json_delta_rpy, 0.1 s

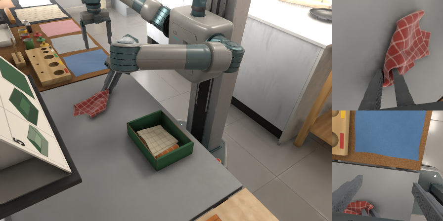R 414 -332 962, 0 0 -100, -100 1 0, 110. L 469 -141 805, 54 1 -84, 84 1 54, 22. Base. Camera 826 875 1549, -45 -63 -64, -83 55 4

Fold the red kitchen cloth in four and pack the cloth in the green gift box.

{"left": {"position": {"x": -3.3, "y": -0.3, "z": 4.0}}}
